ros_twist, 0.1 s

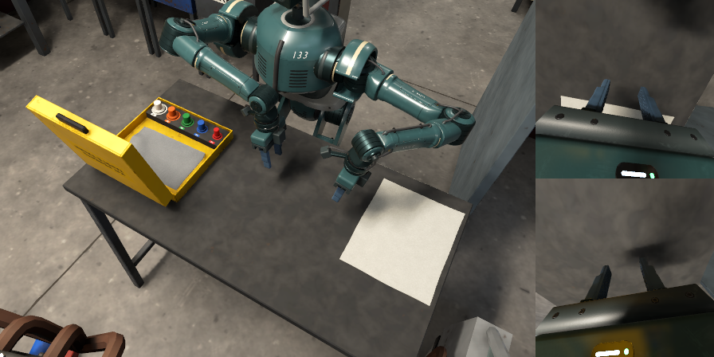R 369 115 92, 3 16 -99, -100 2 -2, 50. L 368 336 85, 2 -17 -99, -100 1 -2, 50. Base. Camera 1059 506 1046, -52 -31 -80, -51 86 0

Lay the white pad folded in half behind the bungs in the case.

right_twist: {linear: {x: -0.015, y: 0.162, z: -0.006}, angular: {x: 0.02, y: 0.10, z: 0.00}}
right_gripper: {position: 0.050}
left_twist: {linear: {x: -0.012, y: 0.167, z: -0.004}, angular: {x: -0.01, y: 0.08, z: 0.02}}
left_gripper: {position: 0.050}
cmd_vel: {linear: {x: 0.000, y: 0.000}, angular: {z: 0.00}}
